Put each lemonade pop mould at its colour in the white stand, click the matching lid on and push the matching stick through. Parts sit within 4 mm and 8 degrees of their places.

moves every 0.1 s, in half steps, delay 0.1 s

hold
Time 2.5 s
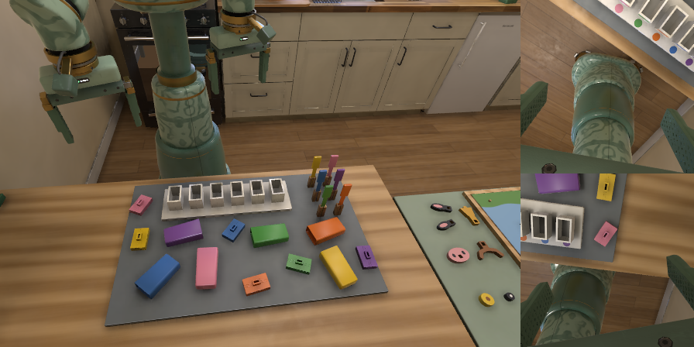C546 R431593362501600501412501452110e393546423 L492590405500600499412499452110e494546478

Le509500500
Le522500499
hold
hold
hold
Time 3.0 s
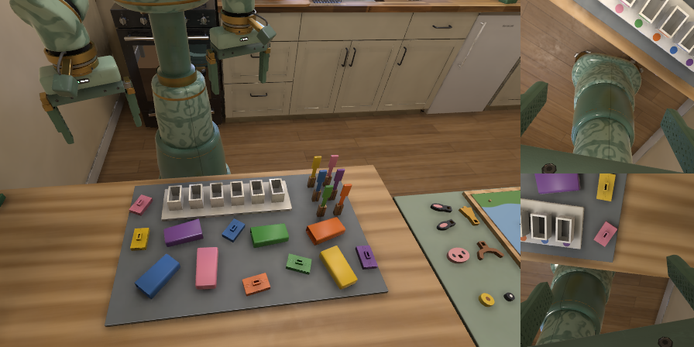C546 R431593362501600501412501452110e393546423 L492591405500600499412500452110e497546478

hold
B501500495
B503499483
B505497468
B508495455
R497500499 B510495443
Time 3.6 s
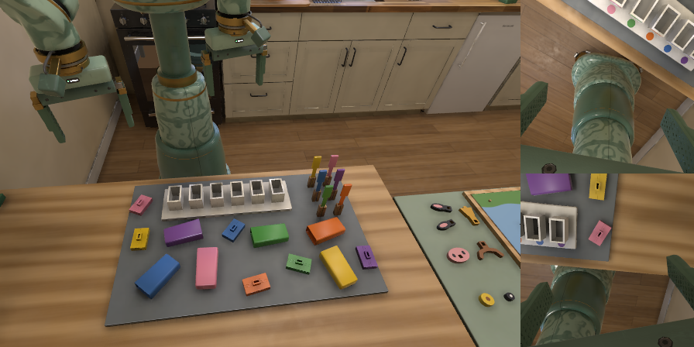C546 R421593361501600500408501460110e389546425 L486590399500600499408499460110e497546470

B511494435
B511493432
B512493431
L499498503 B511494432
B510495438
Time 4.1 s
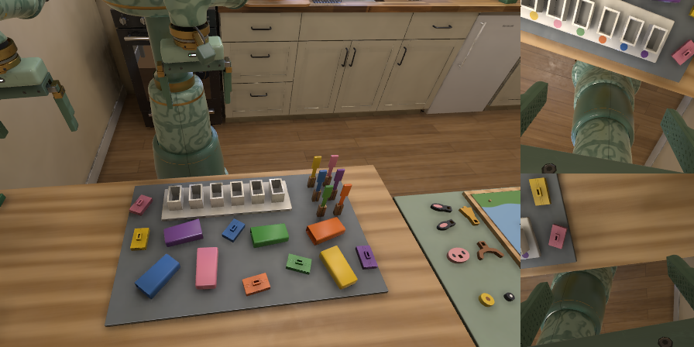C546 R392593362501600500401501485110e378546432 L464590381500600499401500485110e493546448

B509495448
B507496459
B504498474
B502499488
hold
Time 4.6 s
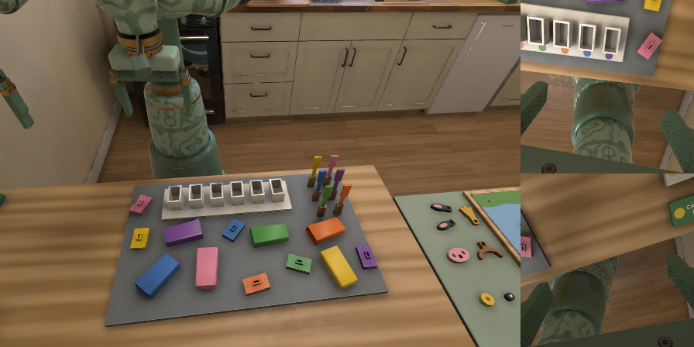C546 R377593365501600500400501498110e373546436 L451590375500600500400500499110e489546437

hold
hold
hold
hold
R500498500 L500498500
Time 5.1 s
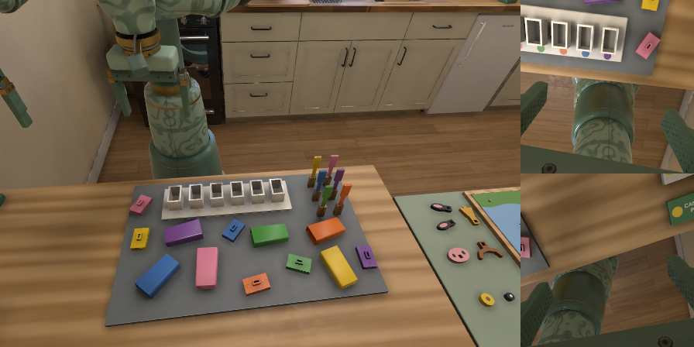C546 R377593365501600500400501498110e373546436 L451590375499600499400499498110e489546437

Re508514499 Le492514501
Re513524499 Le488524503
Re514524498 Le486524504
R498500501 L498500501
R501500502
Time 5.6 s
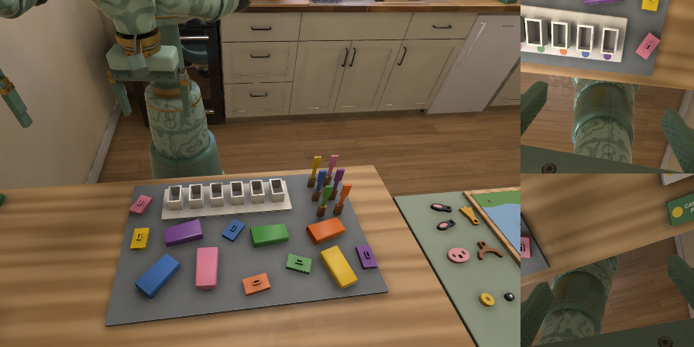C546 R377593365501600500400501498110e375550436 L451590375499600499400499498110e487550438

L501500502
hold
R500500500
hold
hold
Re505510498 L500498500e494508501
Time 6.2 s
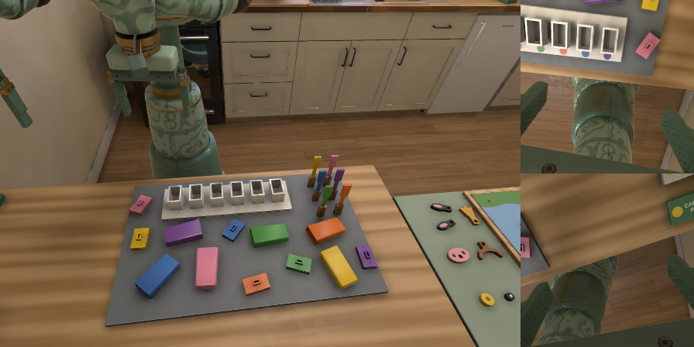C546 R377593365501600500400501498110e375550436 L451590375499600499400499498110e487550438

Le492514501
L500500500
hold
hold
hold
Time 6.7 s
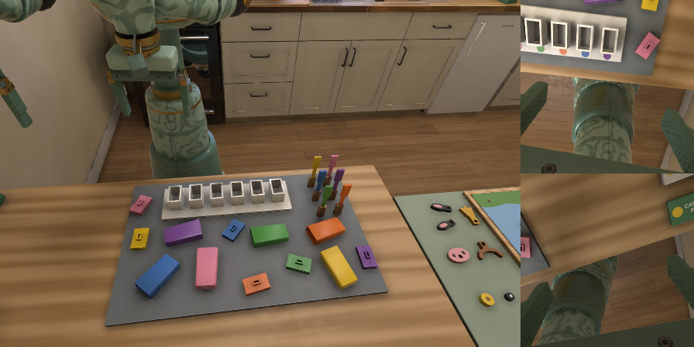C546 R377593365501600500400501498110e376552436 L451590375499600499400499498110e486551438

hold
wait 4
R497502497496500495500 L510504487494518501500
R493506490493500490500 L519508474487534501500
R489514481487500482500 L524508465484544503500
R483518472482502475500 L525508463482548504500
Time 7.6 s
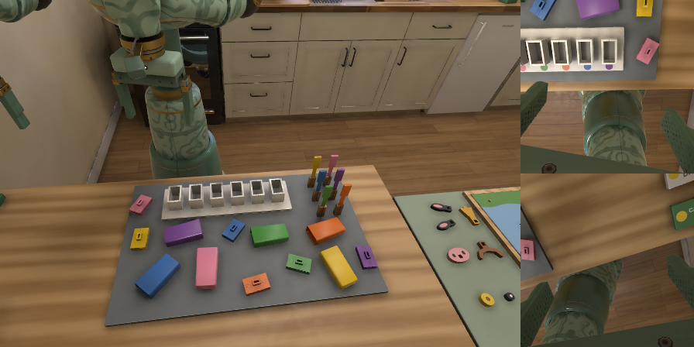C546 R376595363509599495400509498110e371552437 L454592370498600492402499520110e495551434

R476520467477504469500 L524508461481548506500
R476520465476504465500 L522508462482548508500
R477518469477506469500 L523508463483550510500
R481516471481506473500 L523508463483550512500
R487510480487504482500 L523510463486548513500
